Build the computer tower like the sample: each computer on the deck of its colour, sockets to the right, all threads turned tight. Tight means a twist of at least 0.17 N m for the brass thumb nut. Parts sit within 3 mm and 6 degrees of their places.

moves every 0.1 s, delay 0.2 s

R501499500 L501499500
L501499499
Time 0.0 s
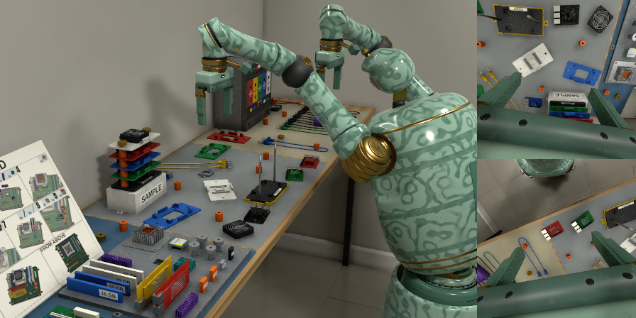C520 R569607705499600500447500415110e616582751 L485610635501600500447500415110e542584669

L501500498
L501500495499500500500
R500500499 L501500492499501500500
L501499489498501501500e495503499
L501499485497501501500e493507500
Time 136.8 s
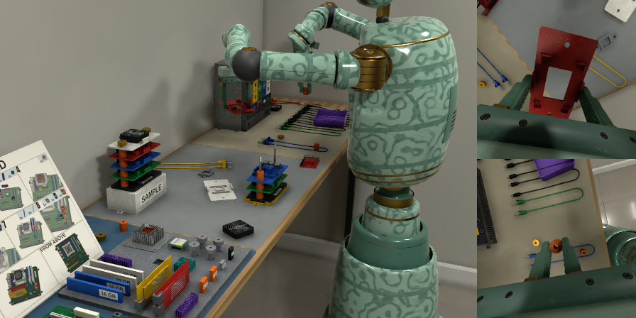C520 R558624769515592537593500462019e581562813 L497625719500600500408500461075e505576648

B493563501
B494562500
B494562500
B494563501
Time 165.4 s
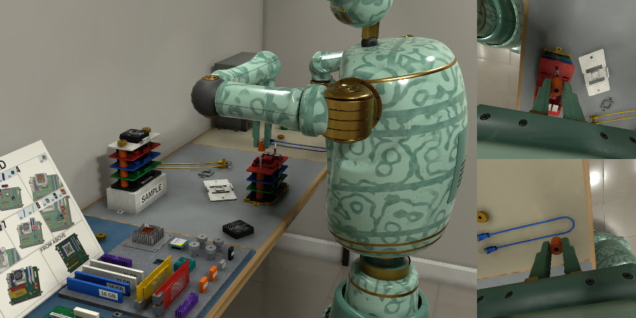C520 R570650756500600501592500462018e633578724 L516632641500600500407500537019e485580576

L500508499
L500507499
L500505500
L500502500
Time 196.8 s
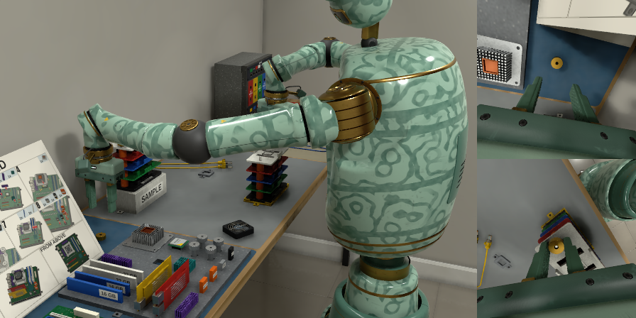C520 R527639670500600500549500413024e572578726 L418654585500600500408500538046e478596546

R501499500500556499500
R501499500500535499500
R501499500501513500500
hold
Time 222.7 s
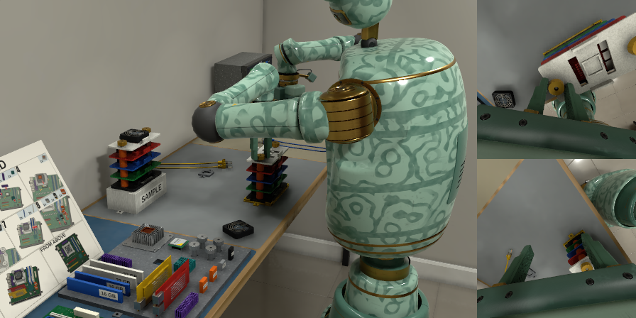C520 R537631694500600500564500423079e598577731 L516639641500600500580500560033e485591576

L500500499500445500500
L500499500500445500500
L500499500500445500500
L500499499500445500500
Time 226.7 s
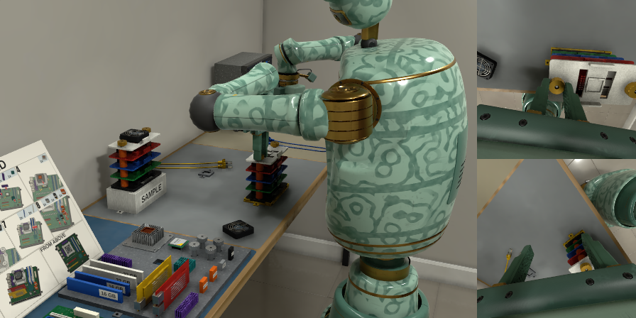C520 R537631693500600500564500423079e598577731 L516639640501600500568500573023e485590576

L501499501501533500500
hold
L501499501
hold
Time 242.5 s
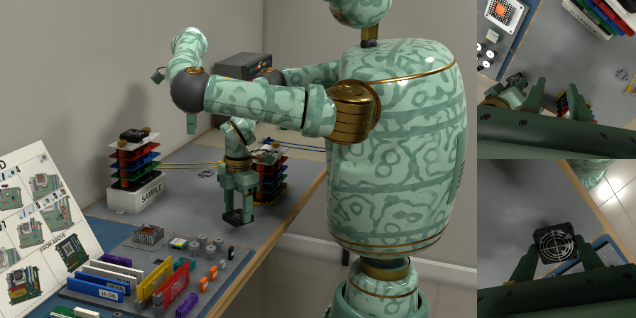C520 R500656593500600500563500422059e522588660 L470614622501600500500500600036e477570551

R511467532500493500500
R513470538500491499500
R515472542501489499500
R515474544501489499500
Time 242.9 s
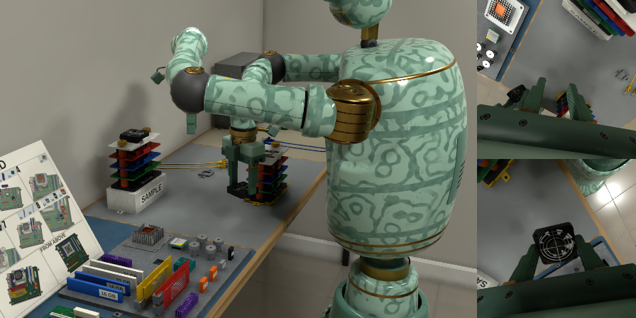C520 R504642604499600499570500429059e524579674 L470614622501600500500500600036e477570551

R516477546500489499500
R516481547500489500500e524494545
R517487549501489500500
R517492549501489499500
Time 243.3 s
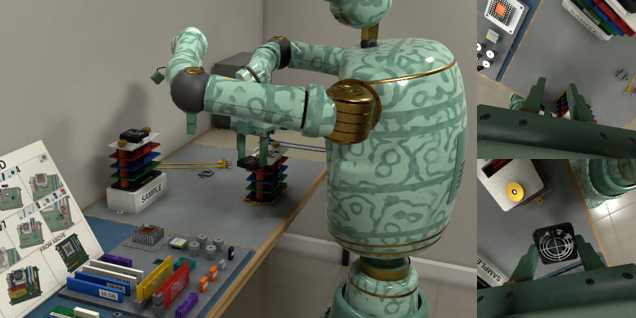C520 R511632624499600499581500441059e532574693 L470614622501600500500500600036e477570551

R517496549501489499500
R517498550500489499500
R516500544500490500500
R513501536501492500500e531509525
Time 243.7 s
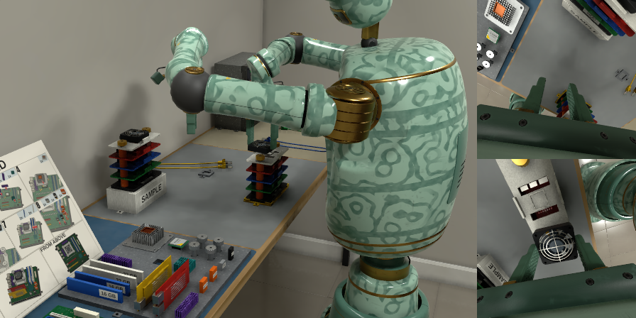C520 R518630645500600499589500455059e547574711 L470614622501600500500500600036e477570551

R509501524501495500500
R504501510
R501500503
hold
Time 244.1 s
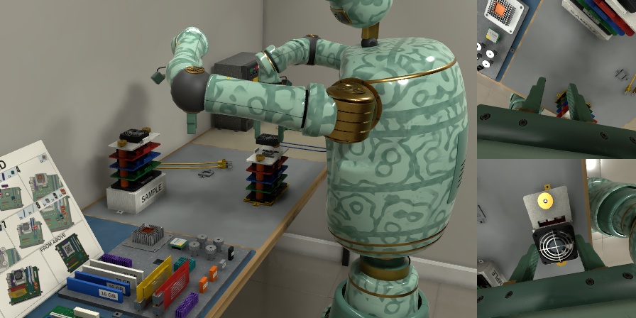C520 R522630655499600499593500462059e557577719 L470614622501600500500500600036e477570551

hold
R500503500
R499510500501500499500
R499515501
R500514501
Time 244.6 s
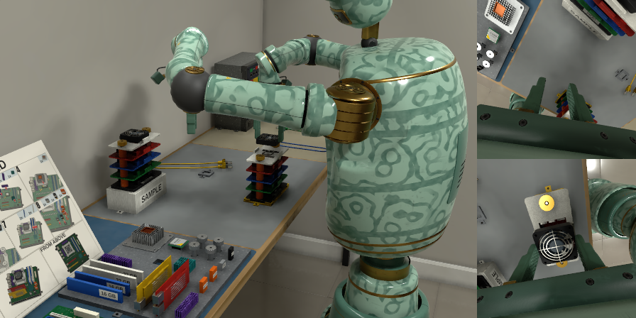C520 R522631656500600500592500462059e557578718 L470614622501600500500500600036e477569551

R500511500500501500500
R501508499
R501505499
hold
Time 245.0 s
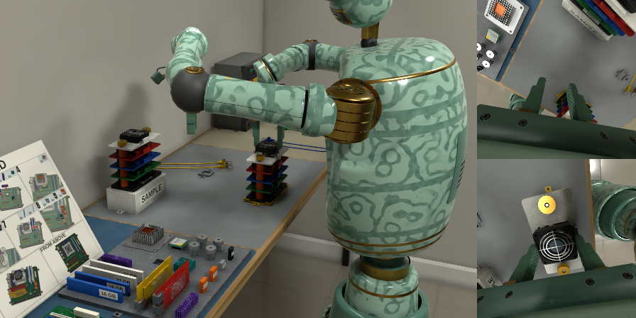C520 R521637656501600501592499461059e556582718 L470614622501600500500500600036e477569551

hold
R500503500
R500505500
R501506500
R501507500
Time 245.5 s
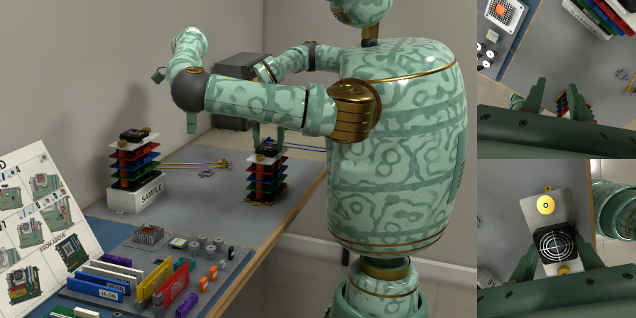C520 R521637656501600501592500461059e556582718 L471614622501600500500500600036e477569551

R501508500
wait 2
R501509500
R501510500
R500510500
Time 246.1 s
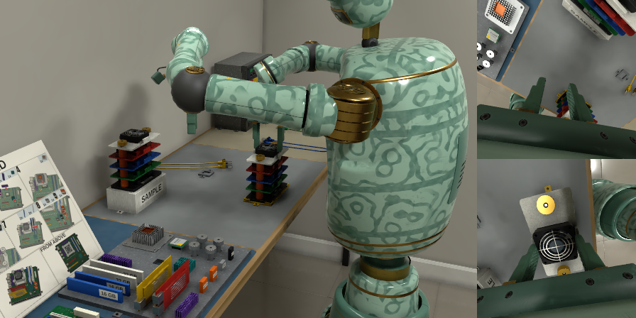C520 R521637656500600501592500461059e557582718 L471614622501600500500500600036e477570551

R500511500
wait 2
R501509500
R501506500
R500503500
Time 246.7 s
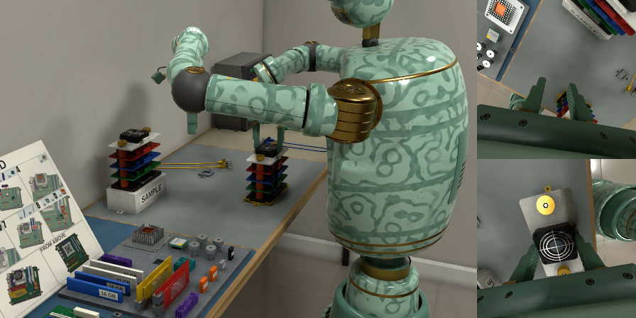C520 R521638656500600501592500461059e557582718 L471614622501600500500500600036e477570551

R500501500500500500511
R501500500
hold
hold
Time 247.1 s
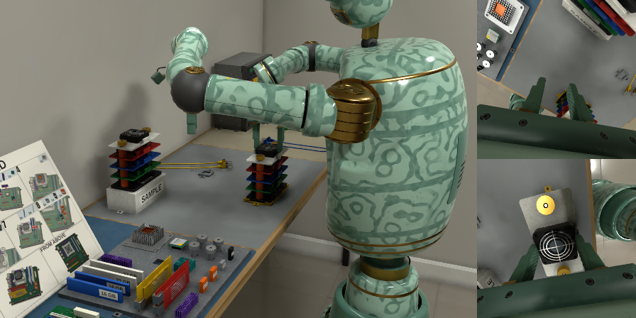C520 R521638656500600501592500461070e556582718 L470614622501600500500500600036e477570551

hold
R500500500
hold
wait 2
R503484503500500500503
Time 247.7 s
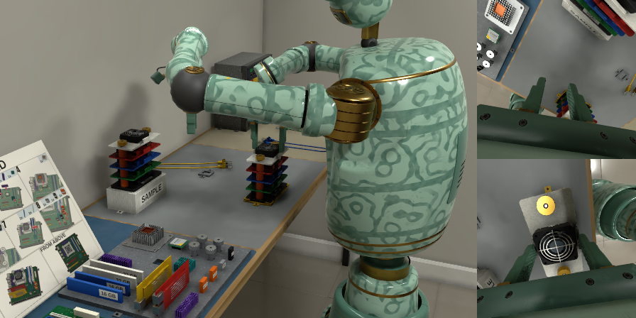C520 R521638656500600501592500461070e557582718 L470614622501600500500500600036e477569551

R506470509500500500509
R514469522
R521476533500499500507
R525479539
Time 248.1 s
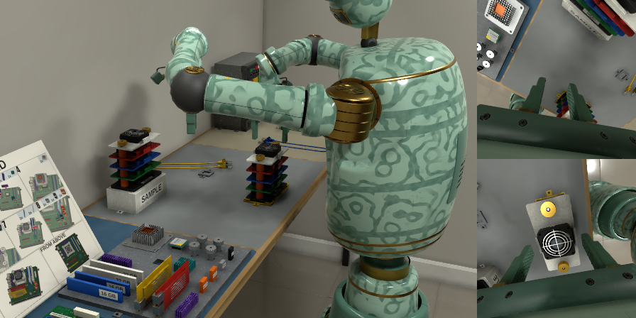C520 R524628660500600501592500461079e562575722 L470614622501600500500500600036e477569551

R524480538500500499504
R521483532
R516487525
R509493514
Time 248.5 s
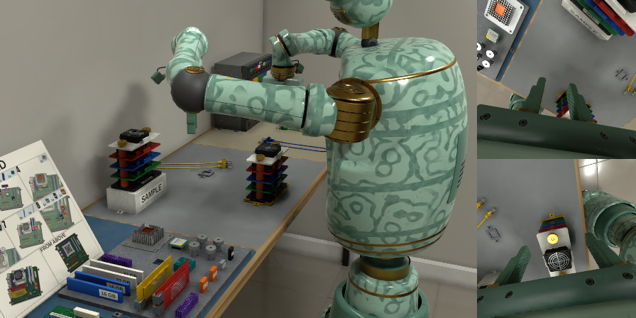C520 R534620676500600500592500461090e582572729 L470614622501600500500500600036e477569551

hold
hold
hold
hold
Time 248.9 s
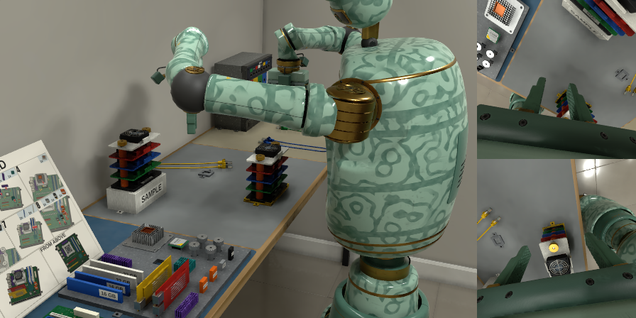C520 R536618680501600500592499462090e587571730 L470614622501600500500500600036e477569551

hold
hold
hold
hold
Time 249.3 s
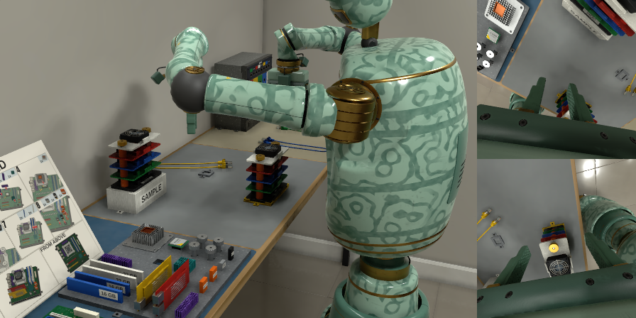C520 R536618680501600500592499461090e587571730 L470614622501600500500500600036e477569551

hold
hold
hold
hold
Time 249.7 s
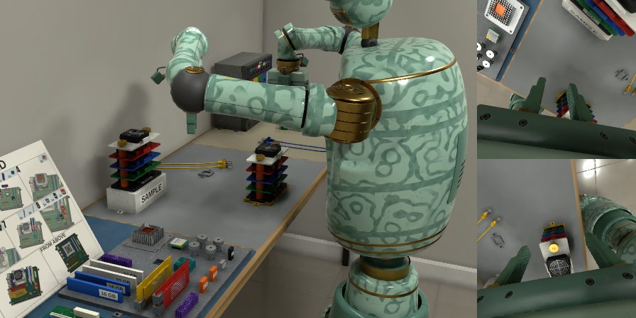C520 R536618680501600500592499462090e586571730 L470614622501600500500500600036e477569551

done
